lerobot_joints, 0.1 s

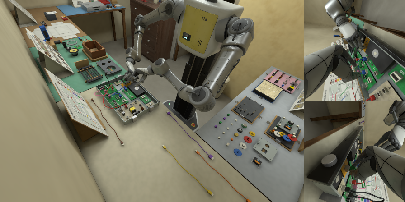R joints 1 64 -51 113 -13 -2 -7, 483 -263 42, 77 6 -64, -3 100 5, 0, tips 17 41 134, 17 66 136, 7 48 68, -12 47 60. L joints 53 24 -94 116 -6 -61 21, 487 -125 116, 69 0 -72, 0 100 0, 10, tips 15 -32 134, 16 -69 136, 7 -47 80, -11 -44 71. Torso joints 819. Base. Camera 896 491 760, -47 -48 -74, -77 63 7
{"right_j1.pos": 0.5, "right_j2.pos": 64.0, "right_j3.pos": -51.0, "right_j4.pos": 113.2, "right_j5.pos": -12.9, "right_j6.pos": -1.8, "right_j7.pos": -7.2, "right_grip.pos": 0, "right_thumb_x.pos": 17.0, "right_thumb_y.pos": 41.0, "right_thumb_z.pos": 133.9, "right_index_x.pos": 17.2, "right_index_y.pos": 65.9, "right_index_z.pos": 135.7, "right_middle_x.pos": 7.4, "right_middle_y.pos": 48.2, "right_middle_z.pos": 68.0, "right_ring_x.pos": -11.5, "right_ring_y.pos": 47.1, "right_ring_z.pos": 60.0, "left_j1.pos": 53.1, "left_j2.pos": 24.1, "left_j3.pos": -93.8, "left_j4.pos": 115.6, "left_j5.pos": -6.2, "left_j6.pos": -60.8, "left_j7.pos": 20.9, "left_grip.pos": 10, "left_thumb_x.pos": 15.5, "left_thumb_y.pos": -31.7, "left_thumb_z.pos": 134.2, "left_index_x.pos": 16.4, "left_index_y.pos": -69.4, "left_index_z.pos": 135.7, "left_middle_x.pos": 7.0, "left_middle_y.pos": -46.8, "left_middle_z.pos": 80.1, "left_ring_x.pos": -10.7, "left_ring_y.pos": -43.6, "left_ring_z.pos": 71.5, "t1.pos": 818.9, "forward.pos": 0.0, "left.pos": 0.0, "turn_left.pos": 0.0}

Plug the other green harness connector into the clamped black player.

{"right_j1.pos": 0.6, "right_j2.pos": 63.4, "right_j3.pos": -51.2, "right_j4.pos": 112.3, "right_j5.pos": -12.9, "right_j6.pos": -1.5, "right_j7.pos": -7.4, "right_grip.pos": 0, "right_thumb_x.pos": 21.0, "right_thumb_y.pos": 79.0, "right_thumb_z.pos": 113.9, "right_index_x.pos": 25.1, "right_index_y.pos": 24.1, "right_index_z.pos": 111.8, "right_middle_x.pos": 7.4, "right_middle_y.pos": 47.7, "right_middle_z.pos": 68.4, "right_ring_x.pos": -11.0, "right_ring_y.pos": 46.5, "right_ring_z.pos": 60.1, "left_j1.pos": 53.1, "left_j2.pos": 24.1, "left_j3.pos": -93.7, "left_j4.pos": 115.5, "left_j5.pos": -6.1, "left_j6.pos": -60.7, "left_j7.pos": 20.9, "left_grip.pos": 10, "left_thumb_x.pos": 15.1, "left_thumb_y.pos": -31.1, "left_thumb_z.pos": 134.4, "left_index_x.pos": 16.2, "left_index_y.pos": -69.2, "left_index_z.pos": 135.6, "left_middle_x.pos": 6.9, "left_middle_y.pos": -46.9, "left_middle_z.pos": 80.3, "left_ring_x.pos": -10.8, "left_ring_y.pos": -43.7, "left_ring_z.pos": 71.0, "t1.pos": 818.6, "forward.pos": 0.0, "left.pos": 0.0, "turn_left.pos": 0.0}
